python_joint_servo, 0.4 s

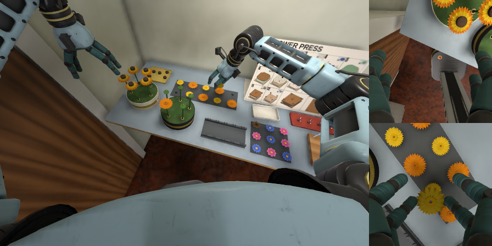R joints 77 53 -74 92 -101 78 -82, 573 -241 134, 27 15 -95, 50 -86 1, 57, tips 19 -37 131, 19 36 131, -19 27 132, -19 -27 132. L joints 92 39 -66 80 -93 115 -50, 530 232 280, 0 0 -100, 0 -100 0, 112, tips 19 66 131, 19 -66 131, -19 -66 131, -19 66 131. Torso joints 667. Base. Camera 121 -10 551, 50 -7 -86, -14 -99 0
right.servo_j([1.339, 0.920, -1.294, 1.607, -1.757, 1.356, -1.433])
right.gripper.move(0.057)
right.move_thumb(0.019, -0.037, 0.131)
right.move_index(0.019, 0.036, 0.131)
right.move_middle(-0.019, 0.027, 0.132)
right.move_ring(-0.019, -0.027, 0.132)
left.servo_j([1.602, 0.684, -1.149, 1.393, -1.628, 2.009, -0.869])
left.gripper.move(0.112)
left.move_thumb(0.019, 0.066, 0.131)
left.move_index(0.019, -0.066, 0.131)
left.move_middle(-0.019, -0.066, 0.131)
left.move_ring(-0.019, 0.066, 0.131)
torso.move(0.667)
base.move(0.000, 0.000, 0.000)

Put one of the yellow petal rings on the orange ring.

right.servo_j([1.446, 0.710, -1.285, 1.714, -1.790, 1.517, -1.057])
right.gripper.move(0.058)
right.move_index(0.019, 0.037, 0.131)
right.move_middle(-0.019, 0.020, 0.131)
right.move_ring(-0.019, -0.020, 0.131)
